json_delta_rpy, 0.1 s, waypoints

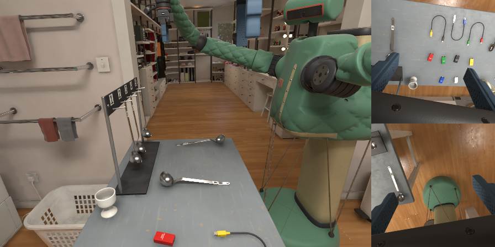R 739 -44 445, 0 0 -100, 0 -100 0, 110. L 533 637 421, 0 11 -99, 11 99 11, 96. Camera 636 1018 405, 2 -94 -35, -100 -1 -4

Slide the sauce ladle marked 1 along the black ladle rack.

{"right": {"position": {"x": 0.0, "y": -0.5, "z": -0.1}, "rotation": {"roll": 0.1, "pitch": -0.1, "yaw": 0.0}}, "left": {"position": {"x": 7.5, "y": -10.2, "z": -6.5}, "rotation": {"roll": 6.5, "pitch": 0.2, "yaw": -7.0}, "grip": 0.83}}
